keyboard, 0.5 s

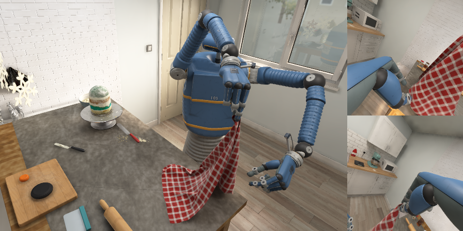R 289 456 807, -2 93 -37, -6 -38 -92, 0, tips 27 62 199, 30 86 201, 11 72 101, -19 69 90. L 444 821 801, -85 50 14, 16 -1 99, 19, tips 27 -43 198, 28 -107 199, 11 -69 120, -18 -65 107. Camera 960, 2 50 86, 100 -5 0

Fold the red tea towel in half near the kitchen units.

-
